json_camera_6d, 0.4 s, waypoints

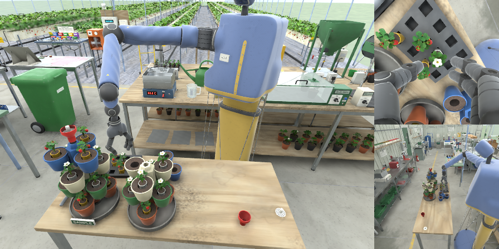R -387 145 1151, -1 84 54, 70 -37 60, 52, tips 0 -38 177, 15 37 178, -15 36 178. Base. Camera 895, 1 -84 -54
{"arm": {"position": [-0.387, 0.145, 1.151], "rotation": [-0.710, -0.385, 0.589, 0.704, -0.375, 0.604], "gripper": 0.052, "thumb": [0.000, -0.038, 0.177], "index": [0.015, 0.037, 0.178], "middle": [-0.015, 0.036, 0.178]}, "base": [0.000, 0.000, 0.000]}

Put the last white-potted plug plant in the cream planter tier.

{"arm": {"position": [-0.389, 0.221, 1.200], "rotation": [-0.710, -0.386, 0.588, 0.704, -0.382, 0.599], "gripper": 0.052, "thumb": [0.000, -0.038, 0.177], "index": [0.015, 0.037, 0.178], "middle": [-0.015, 0.037, 0.178]}, "base": [0.000, 0.000, 0.000]}
